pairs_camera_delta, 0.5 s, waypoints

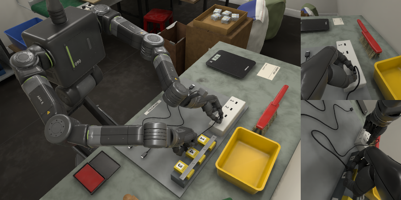R 132 183 843, 35 76 55, 58 -64 51, 2, tips 21 34 107, 18 57 108, 6 45 63, -10 43 56, -22 41 51. L 270 71 905, 56 79 24, -62 59 -52, 2, tips 14 -35 124, 16 -59 126, 7 -45 63, -10 -43 56, -22 -41 51. Base. Camera 790, -8 -70 -71

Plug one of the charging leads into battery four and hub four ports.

R: position x=+3 y=+4 z=-3 rotation rx=+0.0 ry=+0.3 rz=+0.1 grip=-1 thumb thumb_x=-2 thumb_y=+21 thumb_z=-14 index index_x=+5 index_y=-21 index_z=-15 middle middle_x=+0 middle_y=+0 middle_z=+0 ring ring_x=+0 ring_y=+0 ring_z=+0 little little_x=+0 little_y=+0 little_z=+0 | L: position x=+0 y=+8 z=+6 rotation rx=+1.5 ry=+0.8 rz=-0.7 grip=-2 thumb thumb_x=+6 thumb_y=-39 thumb_z=-21 index index_x=+8 index_y=+38 index_z=-22 middle middle_x=+0 middle_y=+0 middle_z=+0 ring ring_x=+0 ring_y=+0 ring_z=+0 little little_x=+1 little_y=+0 little_z=+0 | base forward=+0 left=+0 turn_left=+0.0
